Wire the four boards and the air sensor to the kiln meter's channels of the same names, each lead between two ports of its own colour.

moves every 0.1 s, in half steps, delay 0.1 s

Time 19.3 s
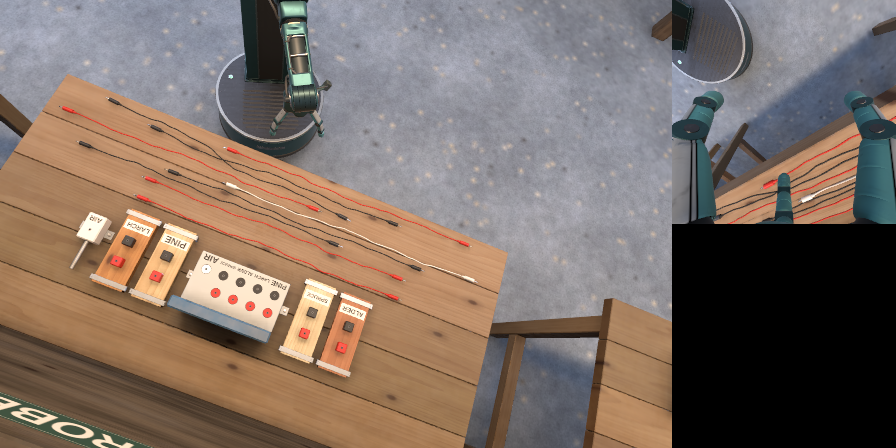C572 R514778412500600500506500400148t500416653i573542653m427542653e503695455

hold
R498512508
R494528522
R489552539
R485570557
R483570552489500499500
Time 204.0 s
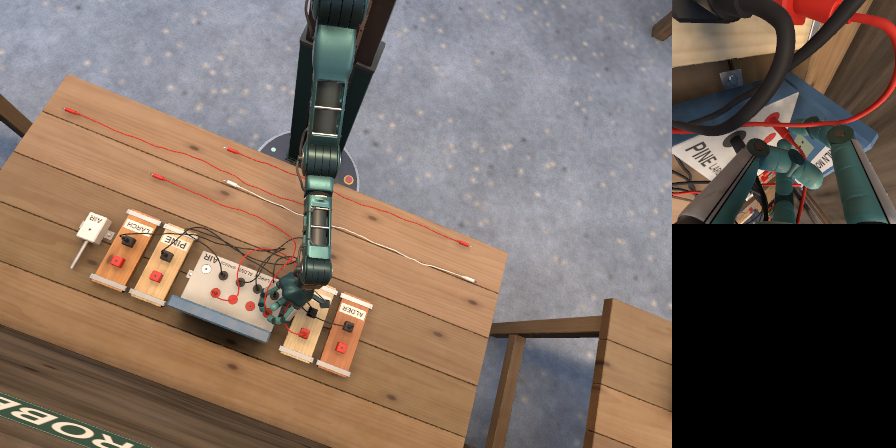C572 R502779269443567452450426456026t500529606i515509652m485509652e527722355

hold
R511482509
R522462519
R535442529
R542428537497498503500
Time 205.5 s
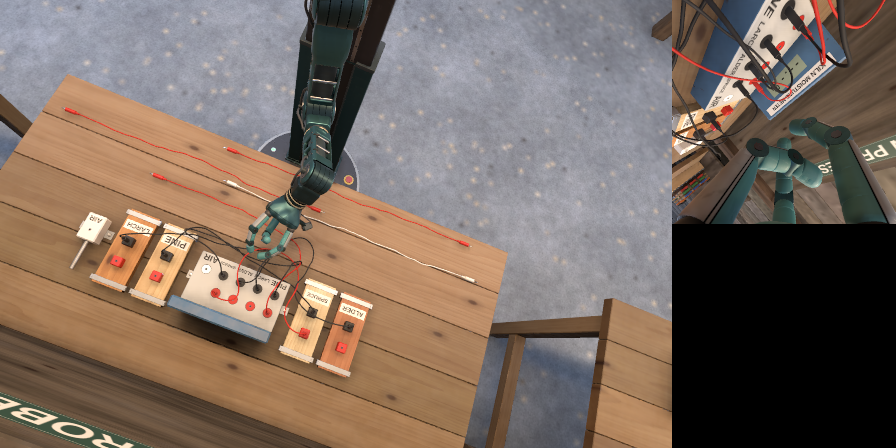C572 R487755310445530422519414453025t500529607i514508652m486508653e527746409

R414508577539490549500
R417508574545492545500
R421508572549496542500
R422508570551498539500
R423508568554500536500
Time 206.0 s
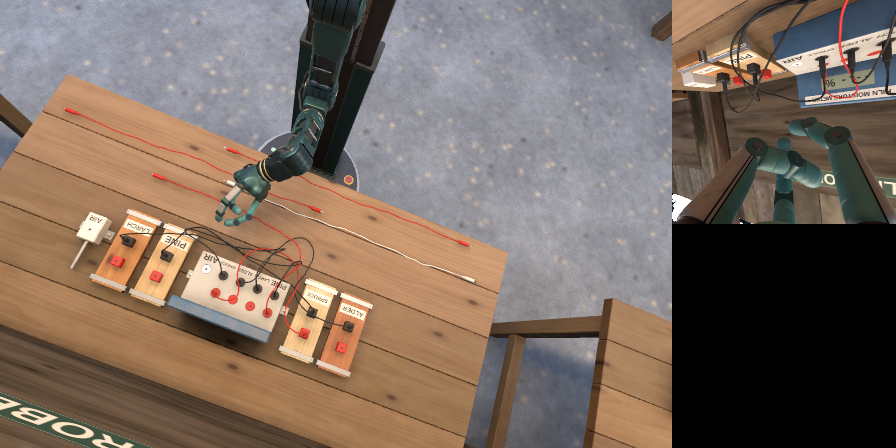C572 R467757328439535429551448431025t500529607i514508652m486508653e529746418

R424508569556500532500
R425510567558502527500
R427510563560504523500
R427514559560506519500
R429520558561508515500
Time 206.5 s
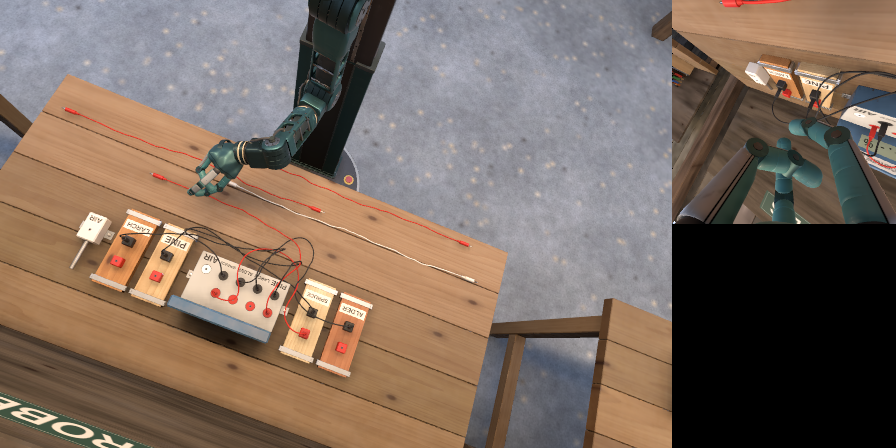C572 R447760347428549450559503419025t500529607i514508652m486508653e530746418

R435530550562506509500
R443540542563504502500
R458552529563500498500
R473562516562494493500
R480568504562492489500
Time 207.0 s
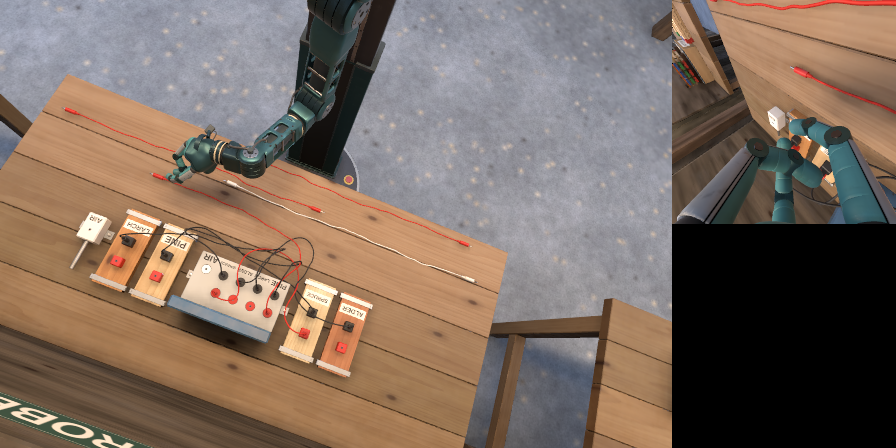C572 R431771361425565488556554437025t500529607i514508652m486508653e523746408

R484570501560490488500
R487562500552490487500
R487550500543492487500
R488536501533496491500
R493524501522498495500
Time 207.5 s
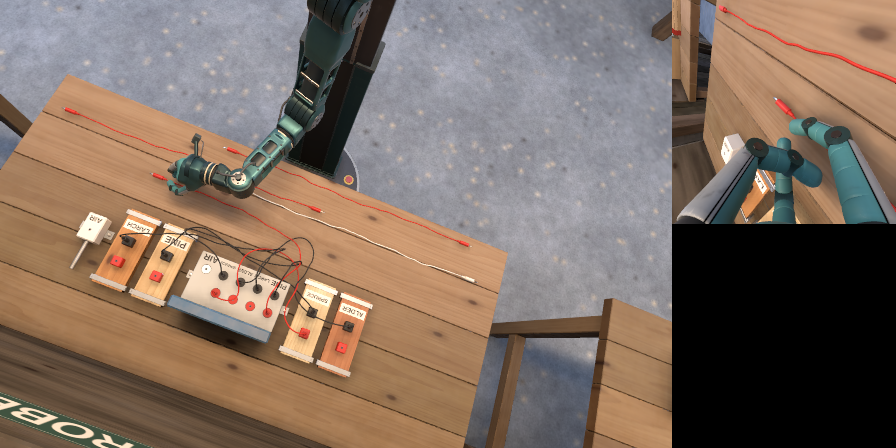C572 R427787362432572517567569472025t500529607i514508652m486508653e516744399

R497512501511498496500
R500504500
hold
hold
R482506505
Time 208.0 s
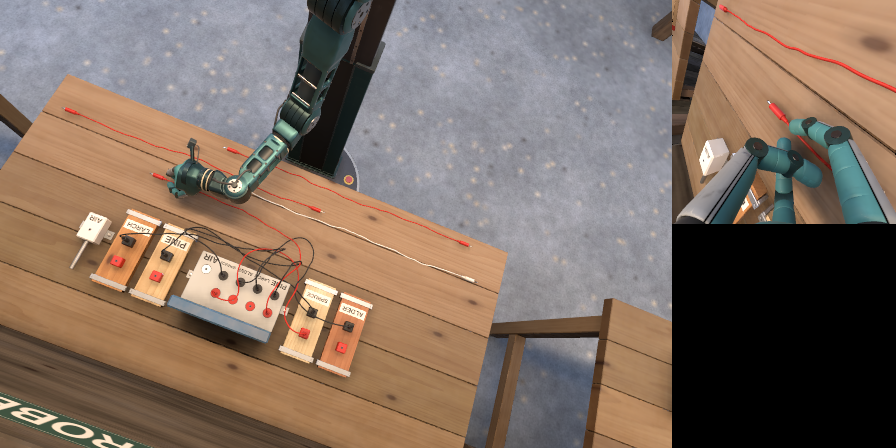C572 R426790363434572521569569478025t500529607i514508652m486508653e515744397

R466512511
R466516511
R477518507
R488518503
R495516502
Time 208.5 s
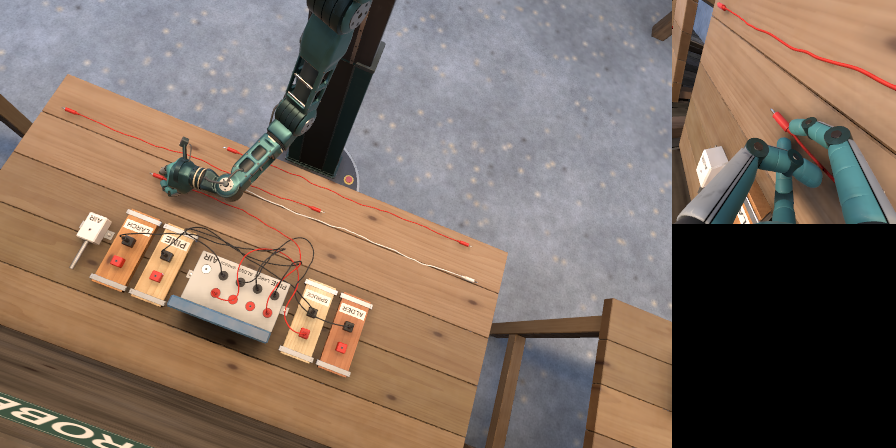C572 R419793365434572521569569478025t500529607i514508652m486508653e511743395

R500510500
hold
R500508500i502501502m499501502
Ri504502502m498501502
Ri491495498m508496499
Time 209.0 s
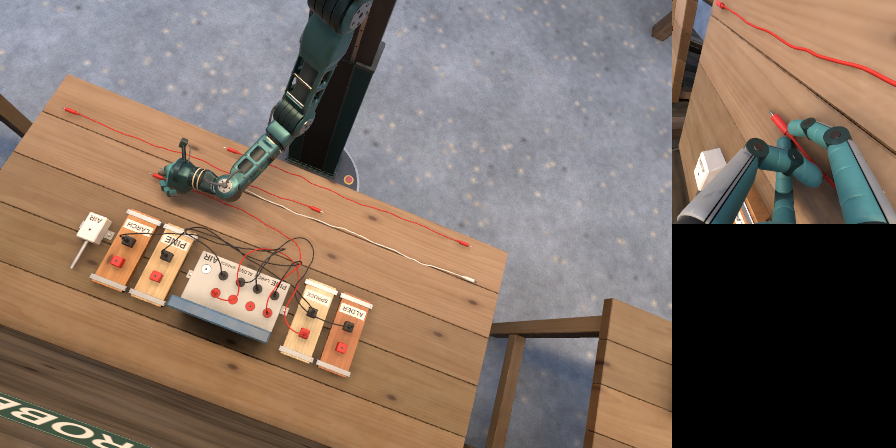C572 R419794365434572521568570478022t500529607i512507652m488507652e511742395

Ri482490488m518490488
Rm516490489
Rt500500499i487493491m512494491
Ri488494493m511495493
Rt500500499i489494493m511495493
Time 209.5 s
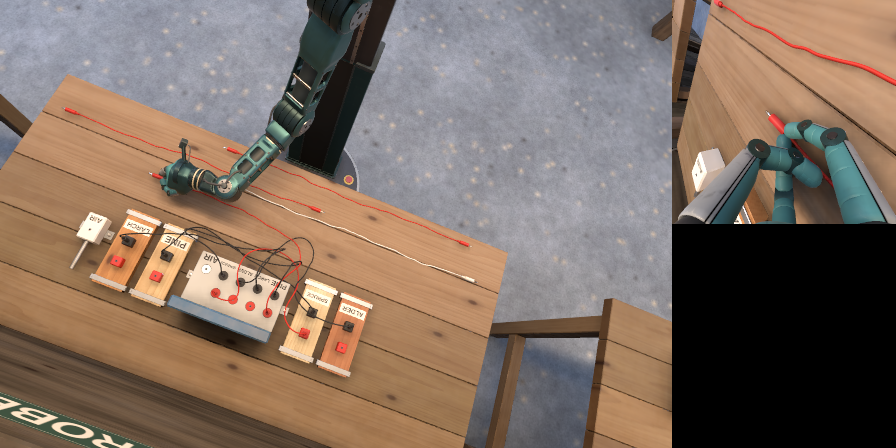C572 R419795365434572521568569478016t500529606i508505650m492505650e510742395

Ri489494493m511495494
hold
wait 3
R499484502495502502500
R499466502488504503500
R501452503474508508500
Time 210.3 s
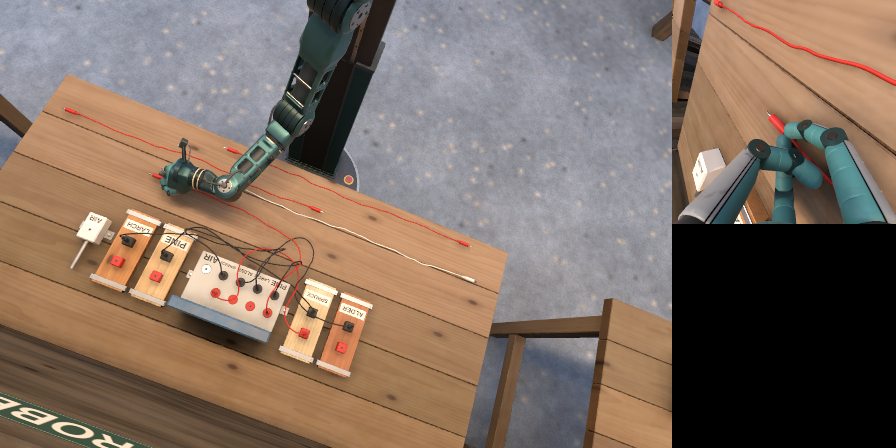C572 R419793365433572520568569475016t500529606i508505650m492505650e512743396

R503446503459512512500
R501440503446516513500
R501434503440518512500
R501432503437518513500
R500434500437516513500
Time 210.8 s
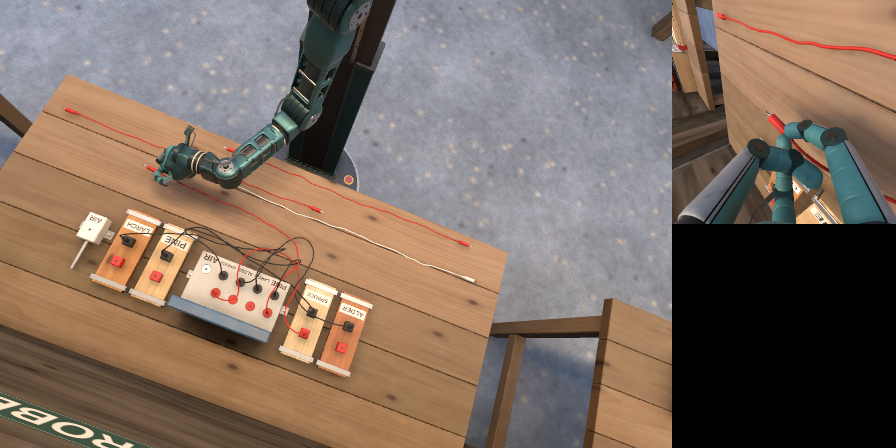C572 R419777365427569497556556439016t500529605i508505650m492505650e517745404

R501436487436514510500
R505440474436514506500
R507448457436512501500
R507456442435508497500
R507464428435508492500
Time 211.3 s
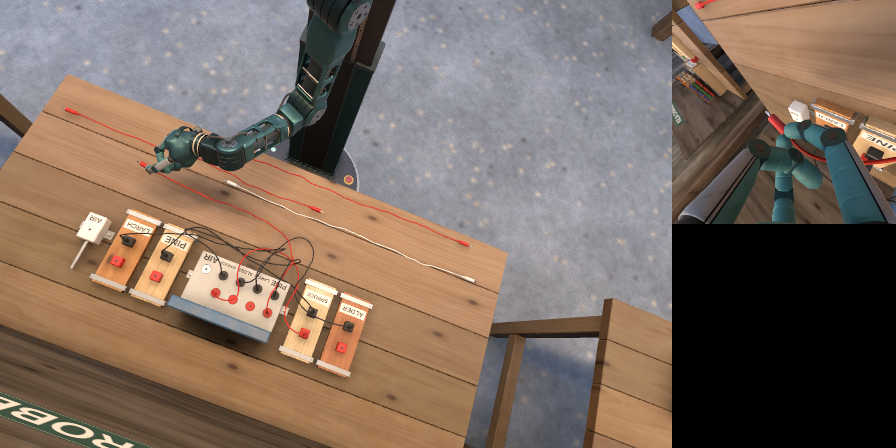C572 R420761357421554470543513411016t500529606i508505650m492505650e518745405

R506470424435508488500
R508476420437508484500
R510478416438508481500
R511478415439510474500
R510478412441512471500
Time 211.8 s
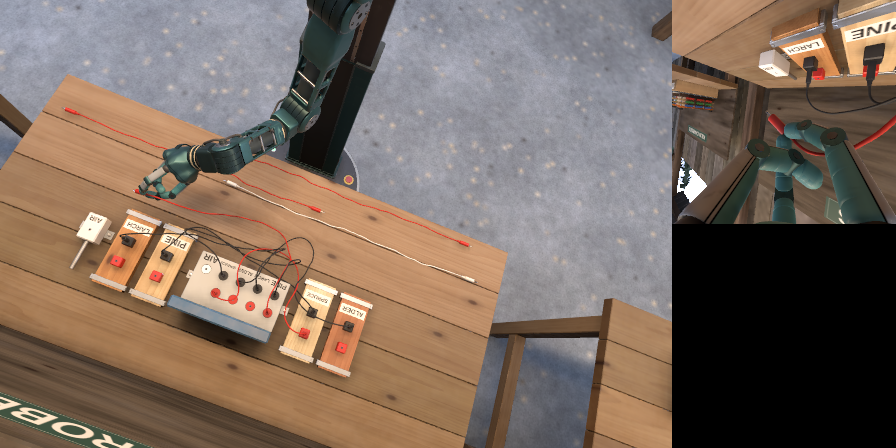C572 R422753336424539448533456417016t500529605i508505650m492505650e513743397

R509476408444514468500
R510474406446514464500
R511472399450514460500
R511476395457516454500
R510494392467516447500
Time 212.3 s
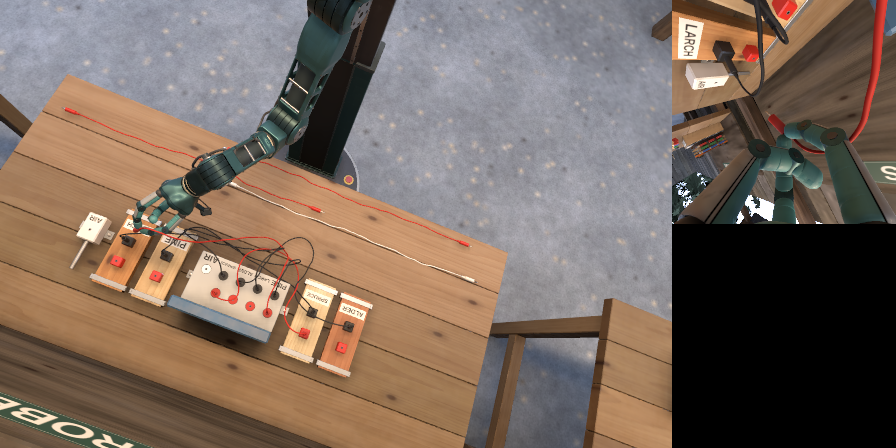C572 R425747310428535440502415448016t500529606i508505650m492505650e503736381

R508518400480518443500
R505554436497520444500
R501582474507518451500
R499594497507512470500
R499588502503504488500
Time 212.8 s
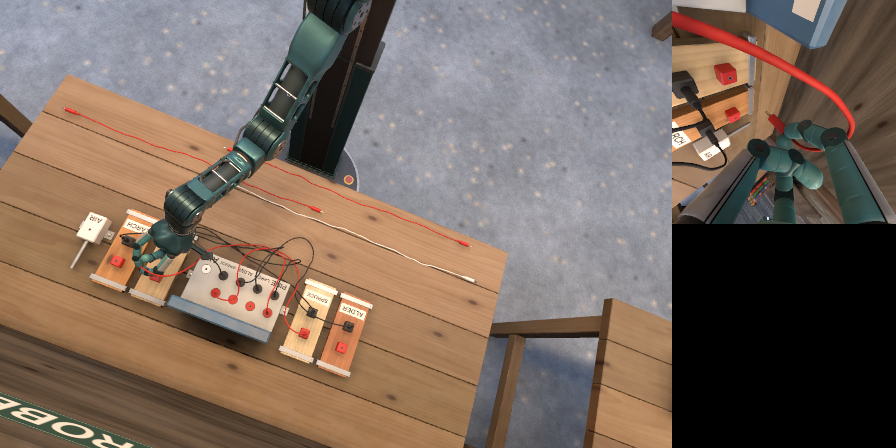C572 R427757292439559447457419460016t500529605i508505650m492505650e493723367

R501572503
R501548503
R501524503
hold
R500500500
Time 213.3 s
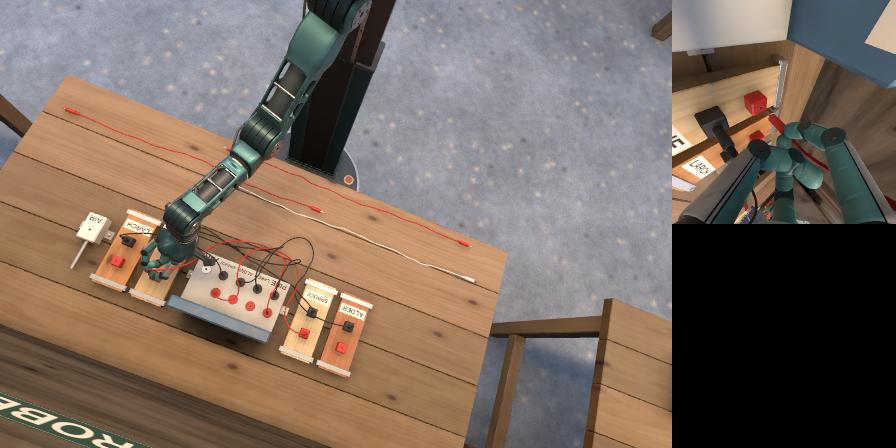C572 R427773293441563449452422459016t500529606i508505650m492505650e492723367

hold
hold
R500504500
R497508501503500499500
R497508501
R500504500
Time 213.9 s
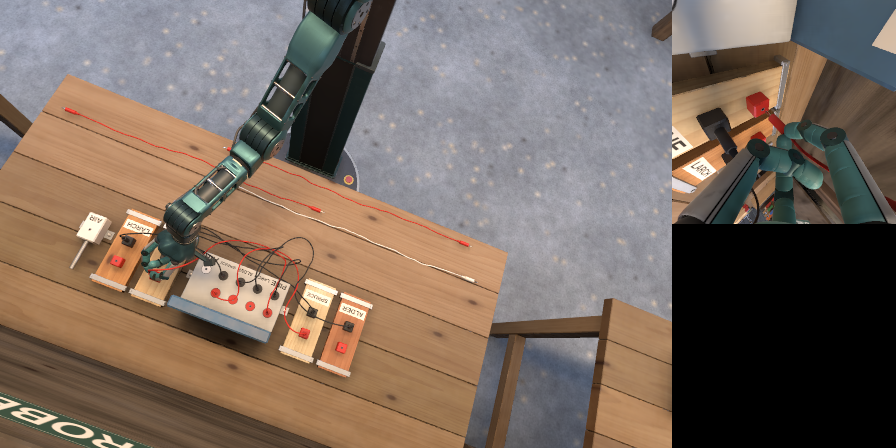C572 R426774293441564450452423459016t500529605i508505650m492505650e492722367

R502506501
R500508500
R500512500
R500512500
hold
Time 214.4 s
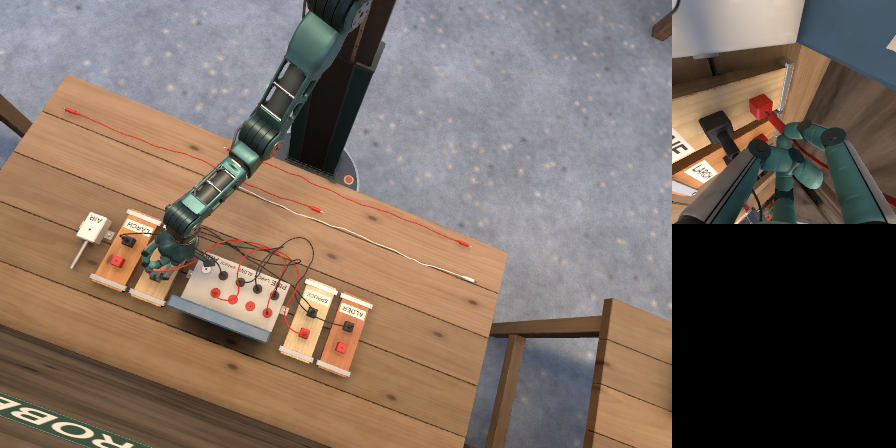C572 R426776293441563450452423459016t500529605i508505650m492505650e492722367

hold
hold
hold
R500510500
R502514501
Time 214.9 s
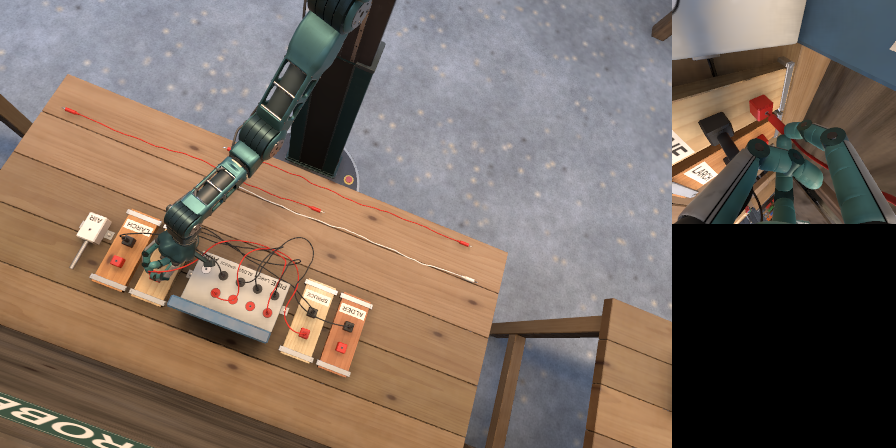C572 R426776293441563450452422459016t500529605i508505650m492505650e492722367

R501518503
R501522503
R500520500
R502524501
R503528503
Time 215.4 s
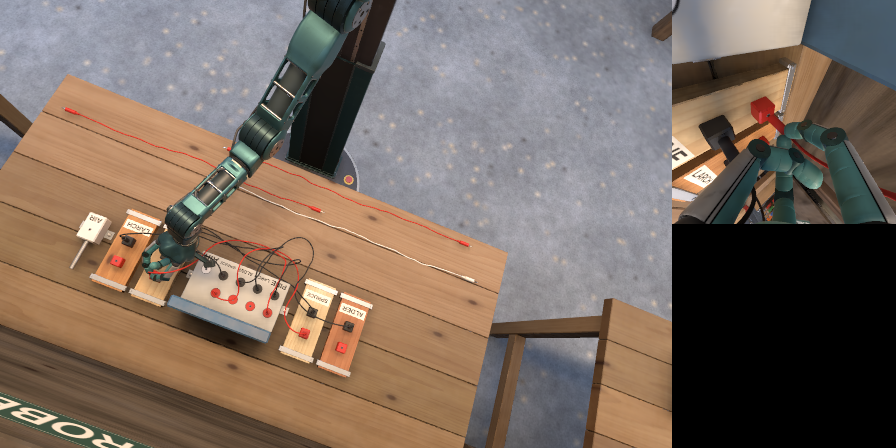C572 R426778292441562449453422459016t500529605i508505650m491505650e492722366

R503532503
R501536503
R503538503
R502536501t500500501
R496506494501500498500
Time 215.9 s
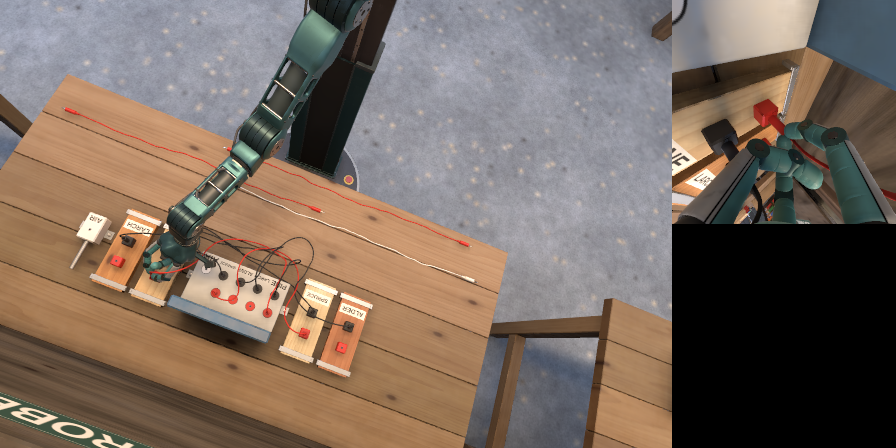C572 R426779293440562449453421460016t500529605i508505649m491505650e492722366

hold
hold
Rt500500499
Rt500500498
R497508497
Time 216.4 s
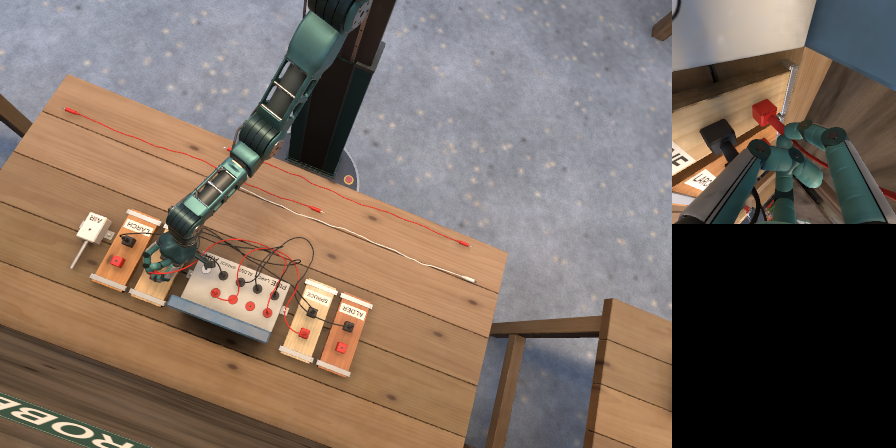C572 R426779292440562449453421460016t500529606i508505649m491505650e492722367

Ri509505499m491505499
Rt500500501
Ri509505499m491505499
Rt500500502i507504500m492505500
Ri501500502m499500502
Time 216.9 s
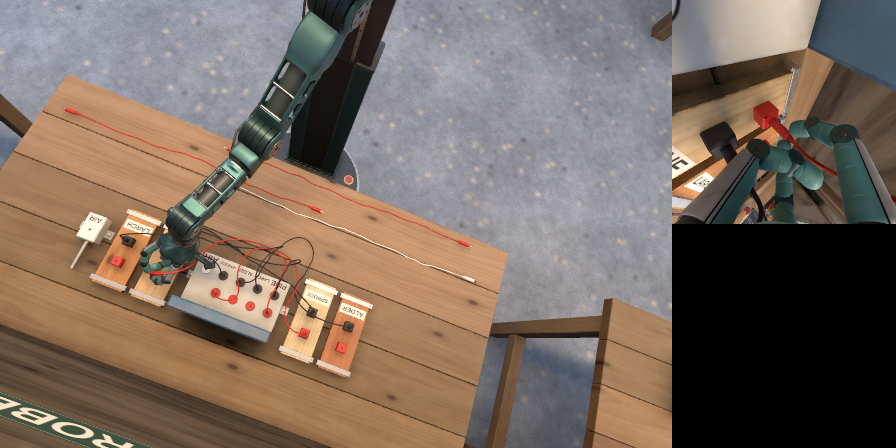C572 R426780292441562449452422460029t500530605i516509648m483510648e491722366

Ri497498503m503498503
Ri495497502m506497502
Ri497498503m504498502
hold
hold
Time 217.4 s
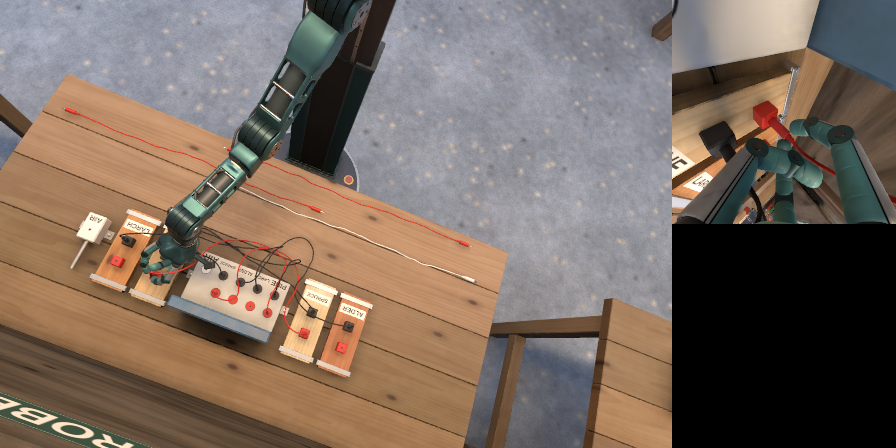C572 R426780292441562449452422460025t500530607i514508652m485508652e491722366

hold
hold
hold
R511484509
R524464520
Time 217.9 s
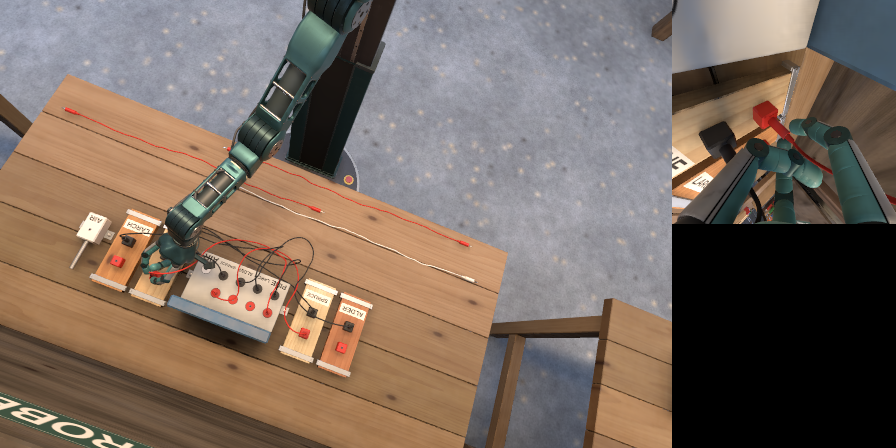C572 R426780292441562449452422460025t500530607i514508653m486508652e491722366

R538442533499500502500
R544428542497496507500
R541428550487486523500
R529434557482476540500
R497446582487474551500
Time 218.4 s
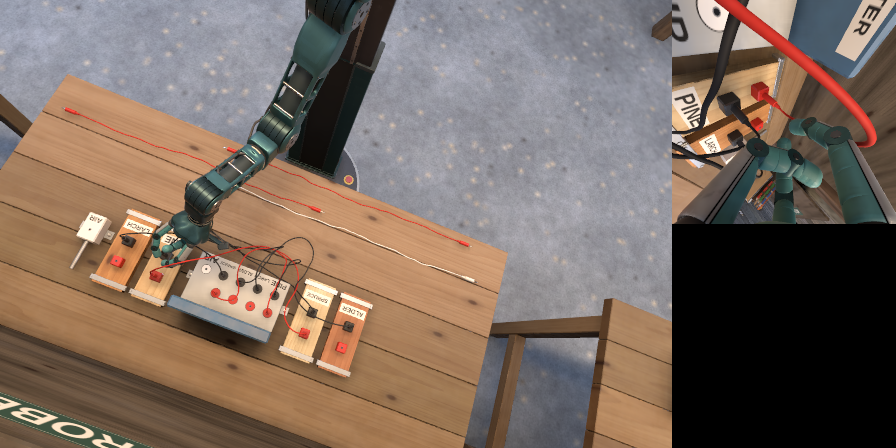C572 R436761304438549439469413462025t500529607i514508653m486508652e504737383

R463458604499476555500
R438474612514478555500
R426486609526480554500
R423494601536482552500
R425498596541484550500
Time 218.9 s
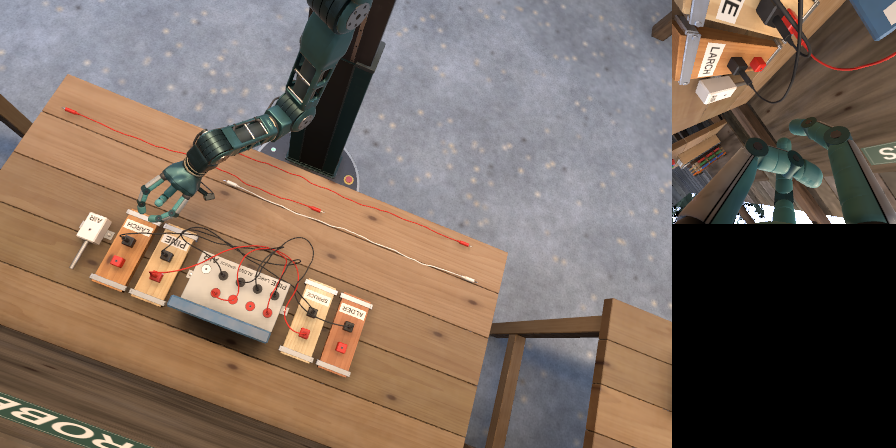C572 R423754329434528430516415450025t500530607i514508653m486508652e511744399

R429498588545486545500
R432498586550486540500
R434498582553488538500
R437498579555488534500
R439496575557490530500
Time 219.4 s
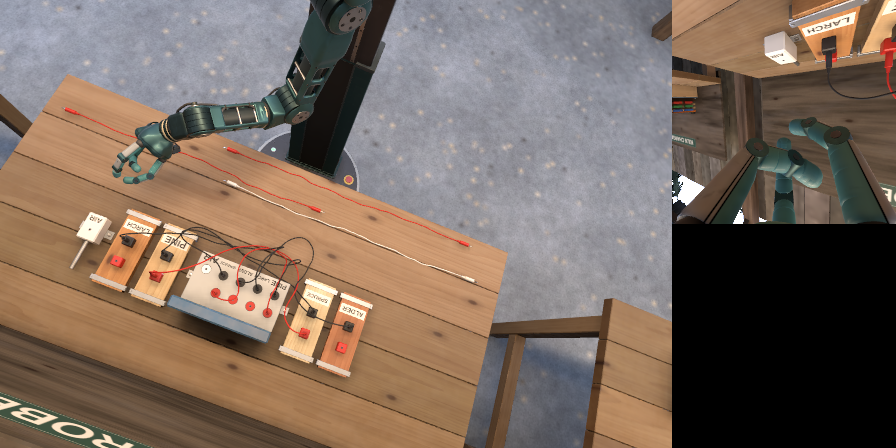C572 R405753352432533434550456426025t500530607i514508653m486508652e510744405

R440496574557490528500
R442496573559490525500
R443496571560492523500
R442496570561492521500
R443496571561492517500
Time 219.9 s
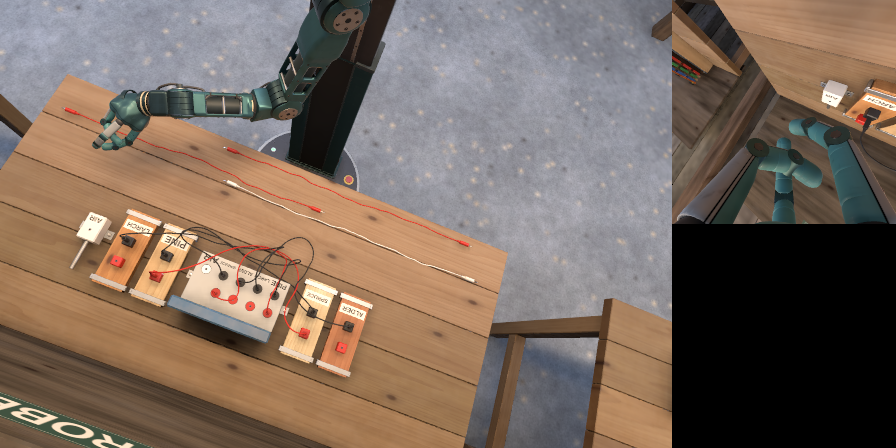C572 R389753372429549450562512423025t500529607i514508653m486508652e503743406

R443496571562494513500
R442496570563494511500
R441498572564494509500
R440500574563494507500
R439504575565494503500
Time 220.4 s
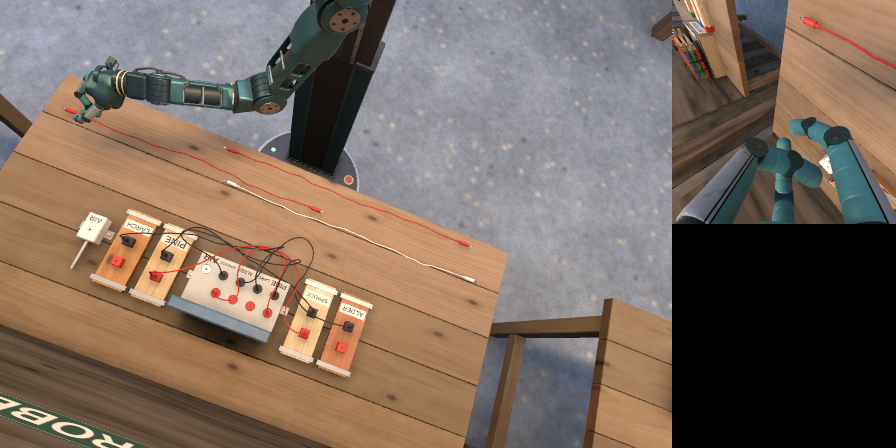C572 R372753394425564481564560452025t500529607i514508653m486508652e490738408

R439510575563496498500
R446516565553496494500
R457522551544496491500
R474524532531496490500
R487522518519496491500
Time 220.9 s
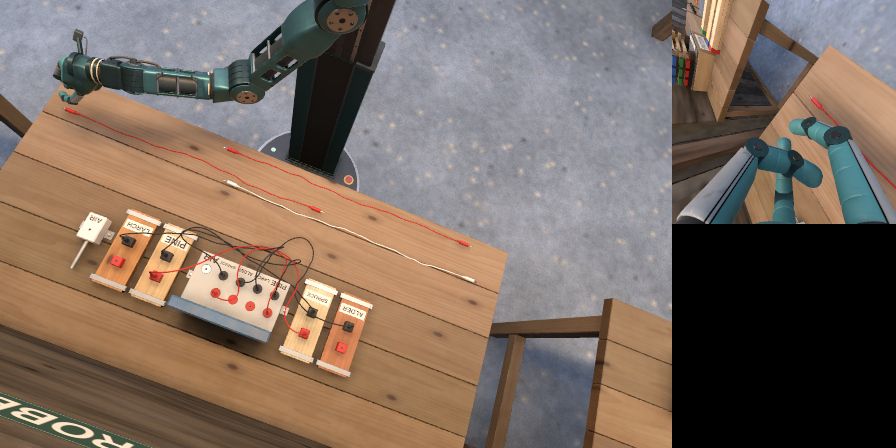C572 R359758410430571508569571485025t500530607i514508653m486508652e478730409

R495512506511498496500
hold
hold
hold
R502504501
R502514501e502514501
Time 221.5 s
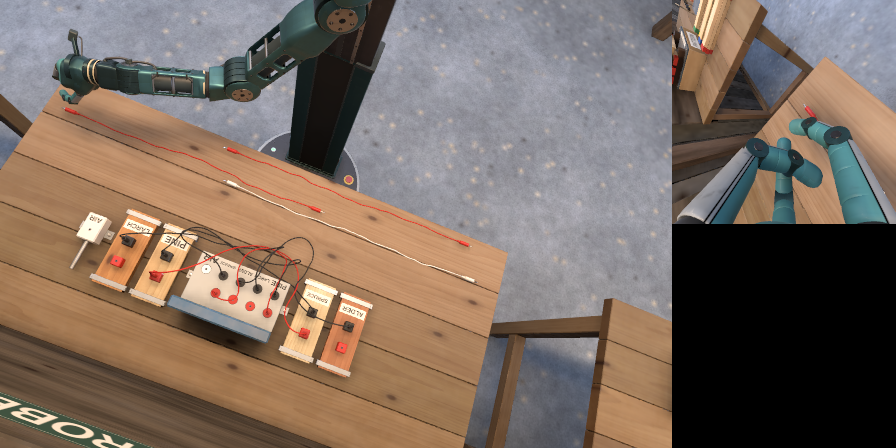C572 R358759411431571511571570489025t500530607i514508653m486508652e477729409

R500528500e500530500
R501542498e500542500
R499552497e500542500
R500552500e500542500
R500544500e499542502
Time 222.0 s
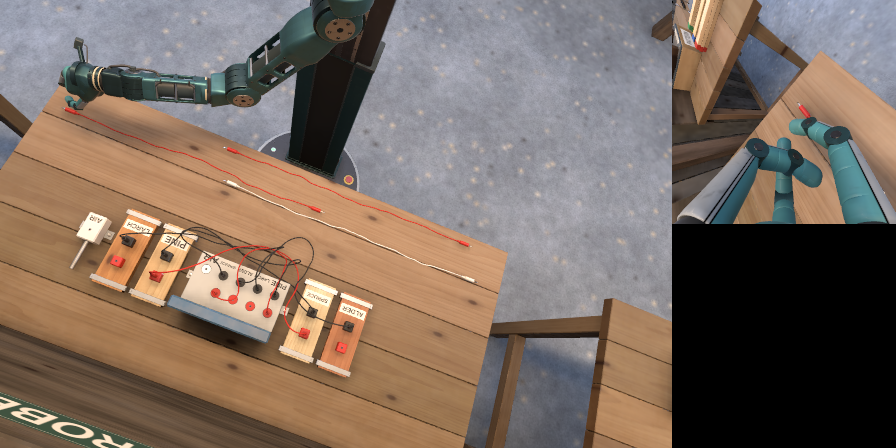C572 R359770411431572511571570489025t500529607i514508653m486508652e477739409

R500542500e500542500
R500542500e500542500
R500542500e500542500
R500540500e500542500
R500540500e500542500
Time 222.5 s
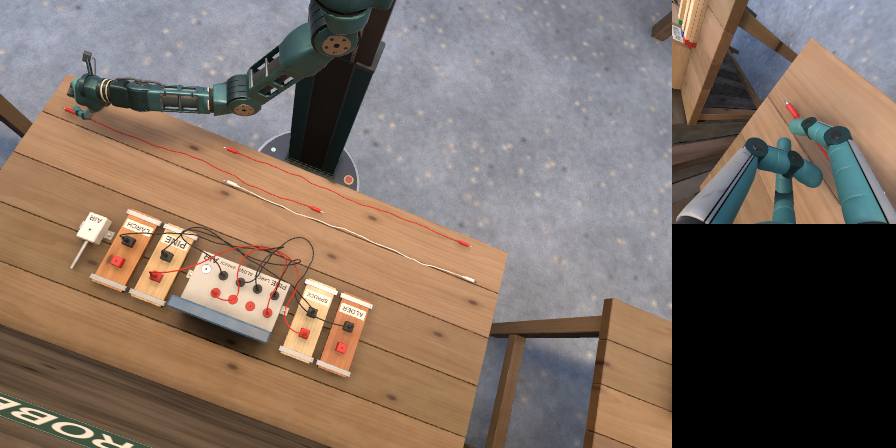C572 R359781411431571511571570489025t500529607i514508653m486508652e477750409

R500538500e500542500
R500534500e500542500
R500522500e500536500
hold
hold
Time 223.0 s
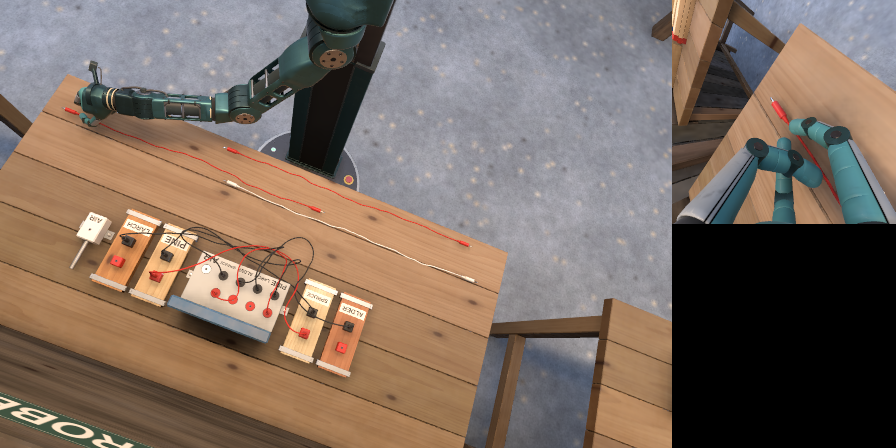C572 R359789411431572511571570489025t500530607i514508653m486508652e477759409

hold
hold
hold
R481510502
R464518506499500497500
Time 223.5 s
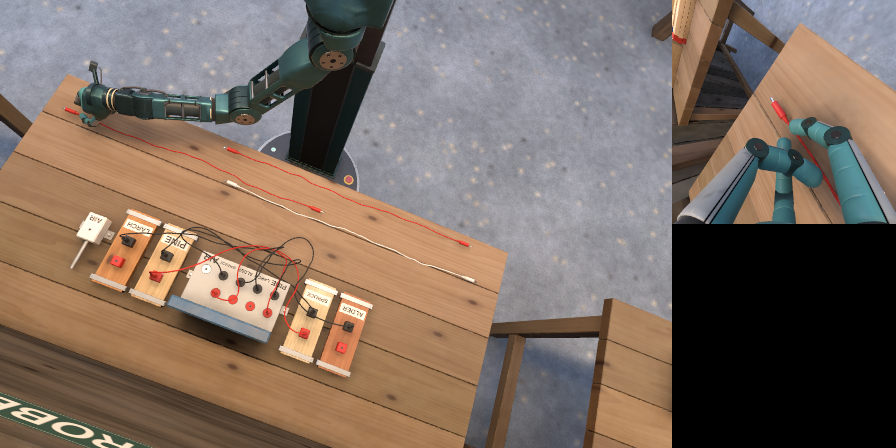C572 R357790411431572511571570489025t500530607i514508653m486508652e475758409

R463518505
R474520504
R488520501
R496518500
hold
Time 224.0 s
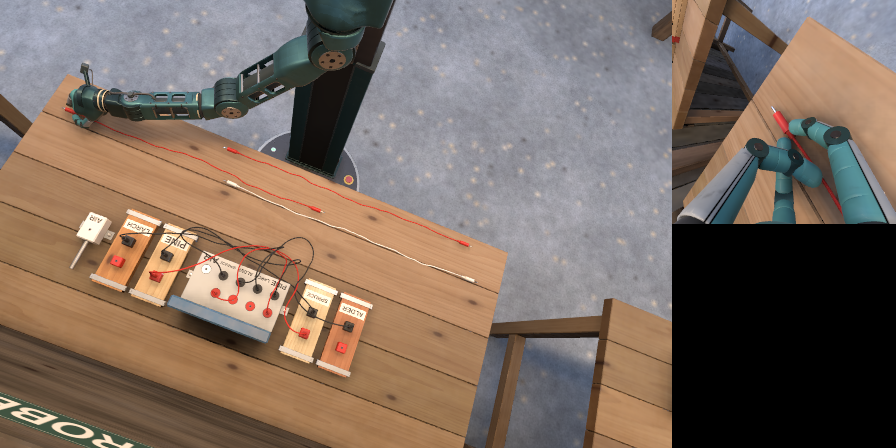C572 R351794412431572511571569489023t500529607i513507652m487508652e468752409

Rm499500501
Ri503502501m498501502
Ri504502502m497502503
Ri506503503m496503504
Ri493496499m508496499
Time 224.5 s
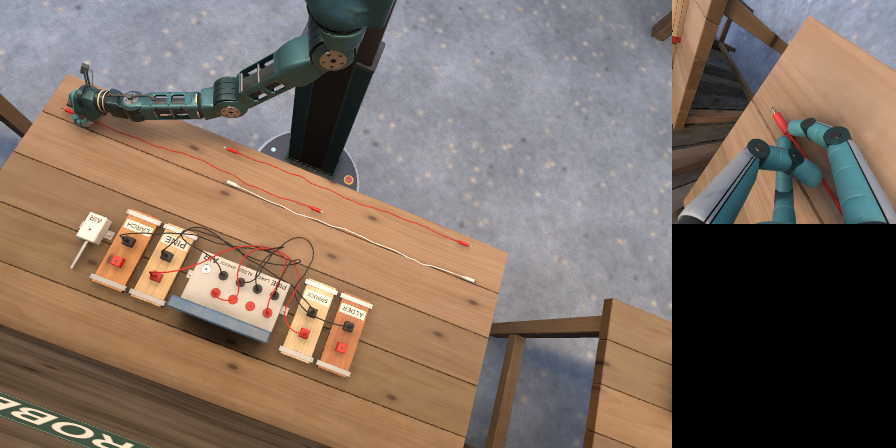C572 R351794412431572511571570489022t500529607i513507652m488507652e467751409

R502510501t500500499i482490488m518490488
R502510501
Ri487493491m513494491
Rt500500501i489494493m512494493
R502504501500498500500i489494493m511495493
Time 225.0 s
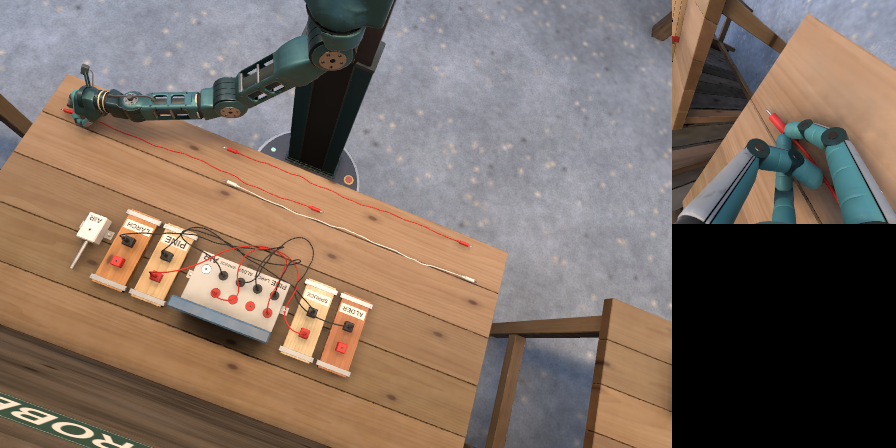C572 R351795412432572511571569489016t500530606i509505650m492504650e467751409

Ri489494493m511495493
hold
hold
hold
R502482501497502501500
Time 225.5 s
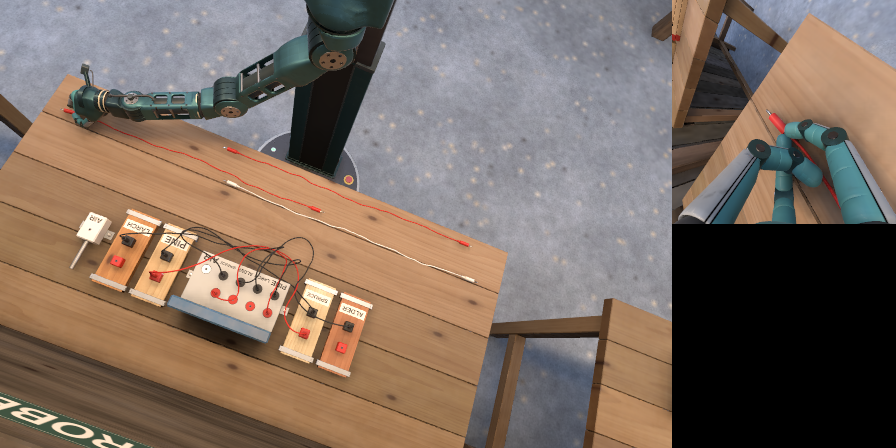C572 R351795412431572510571569490016t500529607i509505650m492505650e467751409

R502460501492504503500
R502438501480510511500
R504428502467516518500
R504416502456518524500
R503412497447520524500
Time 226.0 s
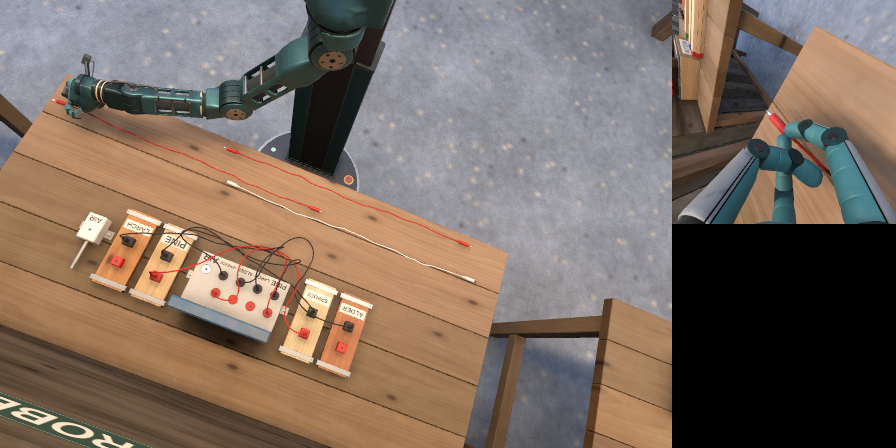C572 R351781412425566504563572471016t500530607i509505650m492505650e471755410

R510418483443516524500
R519430463442512522500
R528446444440508516500
R533456432438506511500
R537470424438504507500
